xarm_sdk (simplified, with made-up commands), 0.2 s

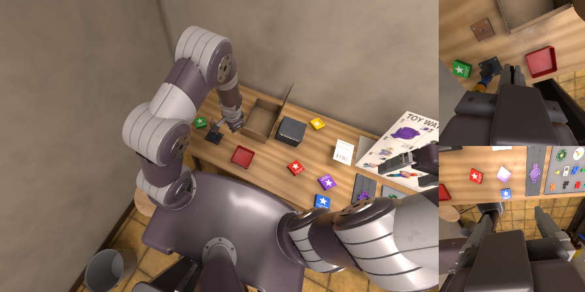R 307 -410 1152, 0 0 -100, 0 -100 0, 94. L 412 108 938, 13 -6 -99, -63 -78 -4, 10. Base. Head 20 64. Camera -1 20 1628, 40 15 -90, 35 -94 0
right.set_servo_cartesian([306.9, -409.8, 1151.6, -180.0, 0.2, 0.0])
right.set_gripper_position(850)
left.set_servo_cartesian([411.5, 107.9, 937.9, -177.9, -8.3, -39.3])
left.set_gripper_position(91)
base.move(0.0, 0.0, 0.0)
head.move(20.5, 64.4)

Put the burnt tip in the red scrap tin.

right.set_servo_cartesian([306.8, -409.7, 1151.6, -180.0, 0.1, 0.0])
left.set_servo_cartesian([379.6, 67.9, 918.4, -178.4, -13.6, -34.7])
left.set_gripper_position(3)
base.move(0.0, -0.1, 0.0)
head.move(20.3, 64.4)
